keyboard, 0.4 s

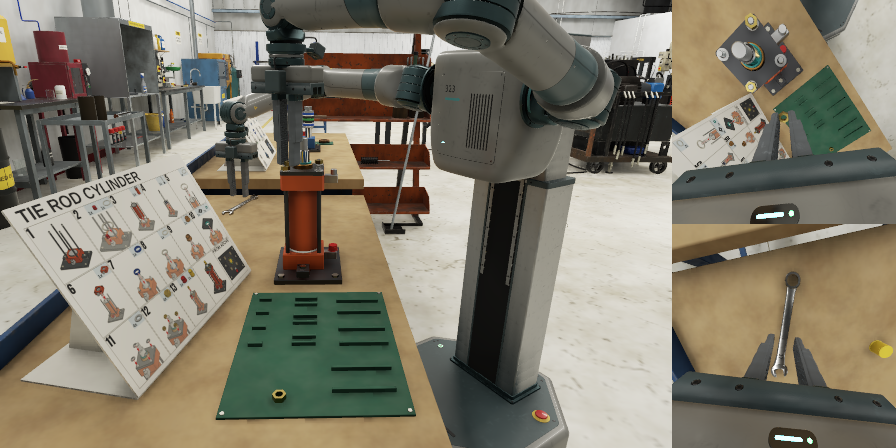R -318 385 1418, 0 100 0, 96 0 -30, 34. L -88 158 831, 0 100 0, 87 0 -49, 16. Base. Camera 430, 0 33 94, 100 -1 0

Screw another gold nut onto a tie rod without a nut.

L> a13 r33 w95 q27 x16
